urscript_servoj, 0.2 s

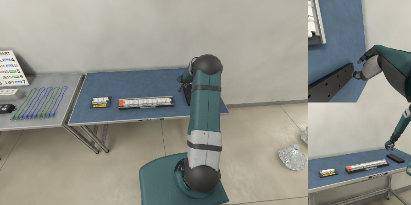R joints 17 51 90 -5 -48, 698 -216 984, 11 -50 -86, 94 33 -7, 19, tips 15 23 125, 16 71 125, 6 43 74. Torso joints 768. Base. Camera 14 159 1713, 60 -12 -79, -19 -98 0
servoj([0.3043, 0.8984, 1.5737, -0.0852, -0.8407])
rq_move(205)
set_thumb([0.015, 0.023, 0.125])
set_index([0.016, 0.071, 0.125])
set_middle([0.006, 0.043, 0.074])
set_torso([0.768])
set_base([0.000, 0.000, 0.0000])

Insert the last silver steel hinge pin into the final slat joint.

servoj([0.3744, 1.0041, 1.3745, -0.0109, -0.4297])
rq_move(204)
set_index([0.015, 0.071, 0.125])
